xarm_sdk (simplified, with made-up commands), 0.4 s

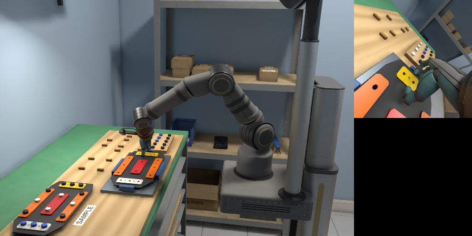R 488 -22 37, 2 1 -100, -2 -100 -1, 23, tips 14 14 91, 15 62 92, 5 37 54. Base. Camera 155 1283 608, 15 -94 -30, -99 -16 1
arm.set_servo_cartesian([488.1, -22.4, 37.4, -179.5, -1.2, -1.4])
arm.set_gripper_position(241)
arm.move_thumb(13.6, 14.4, 91.1)
arm.move_index(14.7, 62.5, 91.7)
arm.move_middle(5.2, 37.2, 53.8)
base.move(0.0, 0.0, 0.0)

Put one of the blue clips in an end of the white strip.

arm.set_servo_cartesian([487.3, -23.9, 52.2, -179.5, -1.7, -0.4])
arm.move_index(13.8, 64.0, 91.8)
arm.move_middle(5.2, 36.5, 57.9)
base.move(0.0, -0.2, 0.0)
